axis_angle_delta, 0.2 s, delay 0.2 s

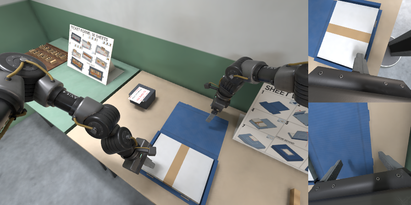R 625 -300 882, 2 16 -99, 90 -43 -6, 108. L 344 11 904, -4 -49 -87, -89 41 -19, 0. Base. Head 0 48. Camera 129 0 1511, 67 0 -74, 0 -100 0

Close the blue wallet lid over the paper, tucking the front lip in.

right position: 0.2 -0.1 -0.2; rotation: -0.62 -0.74 -0.24 0.2
left position: 0.0 0.0 0.0
base: 0.0 0.0 0.0
